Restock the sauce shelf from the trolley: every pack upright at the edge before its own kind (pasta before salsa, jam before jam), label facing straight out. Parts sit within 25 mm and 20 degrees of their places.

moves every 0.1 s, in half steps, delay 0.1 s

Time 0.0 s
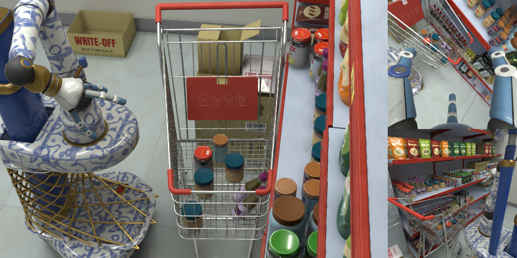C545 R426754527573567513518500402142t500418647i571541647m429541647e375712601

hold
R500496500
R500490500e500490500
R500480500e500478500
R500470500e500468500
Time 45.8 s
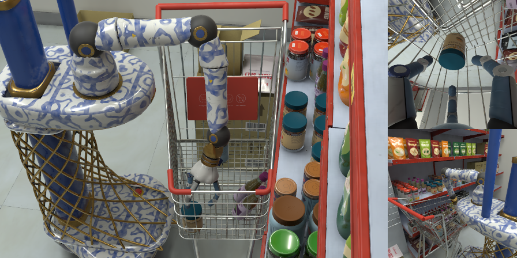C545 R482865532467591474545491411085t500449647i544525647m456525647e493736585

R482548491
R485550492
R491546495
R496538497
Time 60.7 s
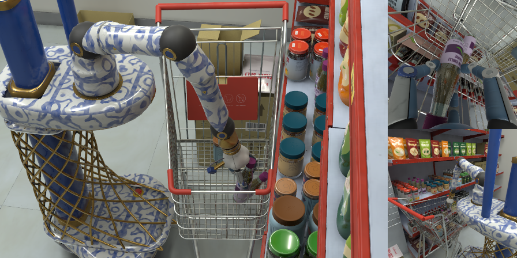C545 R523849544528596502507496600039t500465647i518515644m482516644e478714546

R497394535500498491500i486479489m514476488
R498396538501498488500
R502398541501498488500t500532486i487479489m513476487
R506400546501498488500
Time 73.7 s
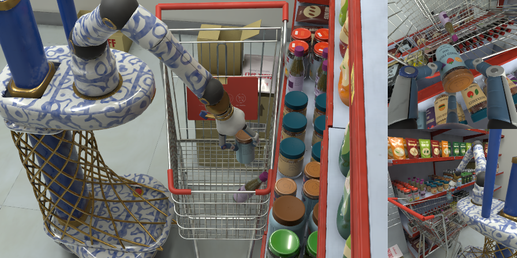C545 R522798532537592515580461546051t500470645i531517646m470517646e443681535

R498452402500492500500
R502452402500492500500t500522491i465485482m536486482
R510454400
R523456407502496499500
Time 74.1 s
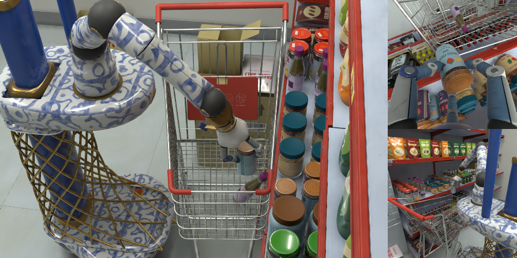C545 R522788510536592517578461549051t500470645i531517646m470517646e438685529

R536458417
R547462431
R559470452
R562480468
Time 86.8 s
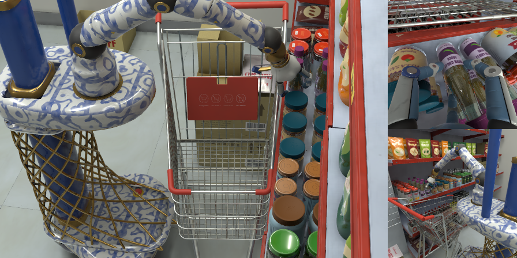C545 R566786580540588524561455565043t500473645i528516647m476515645e471687562

hold
R498504501t500510497i480490492m517494494
Rt500499500i499500500m501500500
R497504499i501500500m499500500
Rt500498500i501500500m499500500
Rt500498500i501500500m499500500
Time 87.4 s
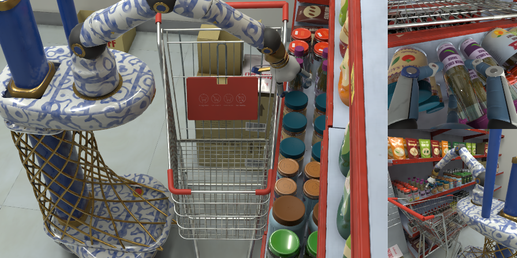C545 R566786580541588524561455565047t500472645i531518647m474516646e471687562

Rt500497500i501500500m499501500
R498500501t500490501i506503500m492504500
R497496499m490505500
R493486494t500492501i504502500m492504500
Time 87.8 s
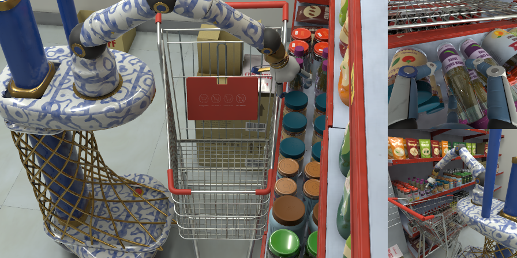C545 R565786580540588524561455565060t500464646i535520647m468519646e471687562

R486474489i500500499m497501500
R476462482
R472454478i499500500
R471454481498498501500
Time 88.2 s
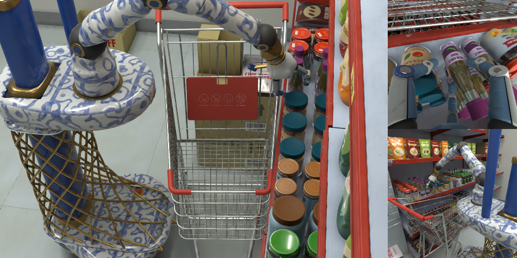C545 R562780577541588523561455565065t500460646i535520646m465520646e467683561

R469456486
R455450495491502504500
R440440504484504508500
R425436520480504509500
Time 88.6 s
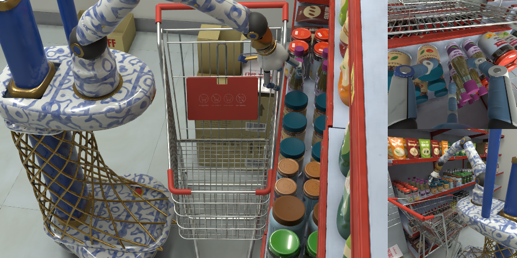C545 R553769574539590519562459567065t500460646i535520647m465520646e458675562

R420440531477504508500
R419446540480502509500
R426452544485502510500
R436462537488502508500
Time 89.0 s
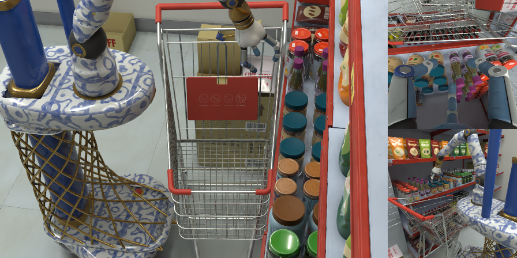C545 R536757581535594505565472571065t500460646i535520647m465520646e443662576

R446472530
R457482521497500504500
R468490513
R483496506
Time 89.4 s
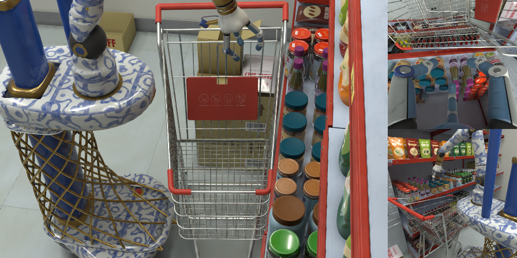C545 R525752587533595500566477571065t500460646i535520647m465520646e431657583

hold
hold
R500500500500500500500
hold
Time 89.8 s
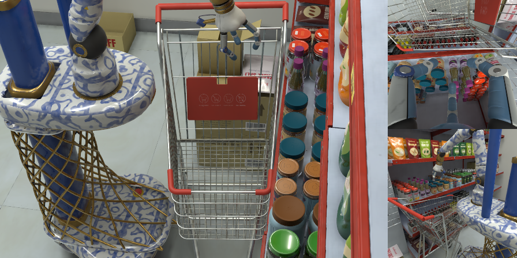C545 R524751587532595500566477571065t500460646i535520647m465520646e429657584

hold
hold
hold
hold
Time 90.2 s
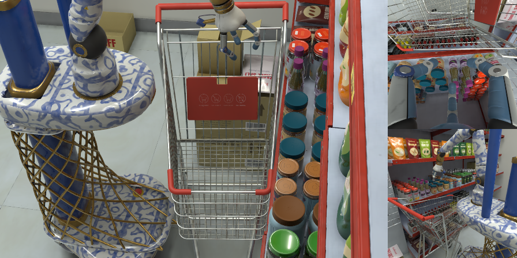C545 R524751587532595500566477571065t500460646i535520647m465520646e429657584

hold
hold
hold
hold
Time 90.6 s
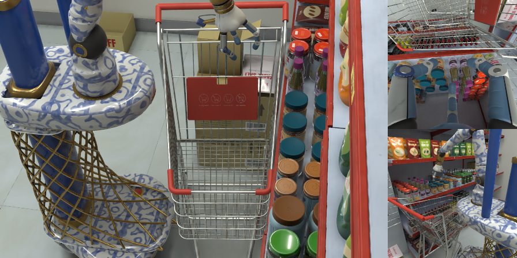C545 R524751587532595500566477571065t500460646i535520647m465520646e429657584

done
